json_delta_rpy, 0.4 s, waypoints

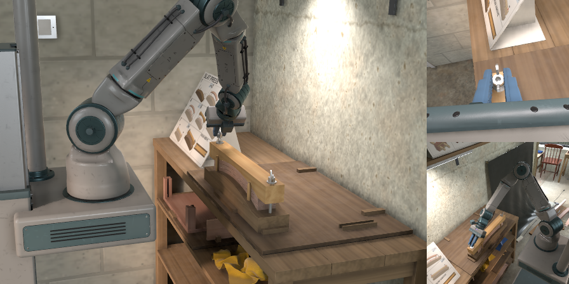R 466 313 167, 8 74 -67, 99 -11 0, 16. Base. Camera -91 -1303 596, 30 92 -26, 95 -31 1

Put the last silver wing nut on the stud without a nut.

{"arm": {"position": {"x": 0.2, "y": -0.8, "z": -9.9}, "grip": 0.00}, "base": {"forward": -0.1, "left": 0.0, "turn_left": 0.0}}
